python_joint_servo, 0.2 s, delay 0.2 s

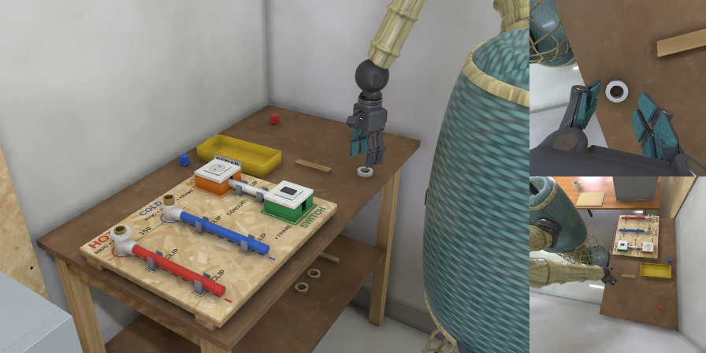R joints 151 33 -12 133 -70 -24 -18, 488 -412 58, 0 -1 -100, 85 -53 1, 62. Torso joints 615. Base. Camera 10 809 739, 48 -72 -50, -84 -54 -3
arm.servo_j([2.639, 0.571, -0.205, 2.329, -1.218, -0.413, -0.314])
arm.gripper.move(0.062)
torso.move(0.615)
base.move(0.000, 0.000, 0.000)

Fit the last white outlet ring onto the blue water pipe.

arm.servo_j([2.562, 0.527, -0.206, 2.322, -1.266, -0.332, -0.248])
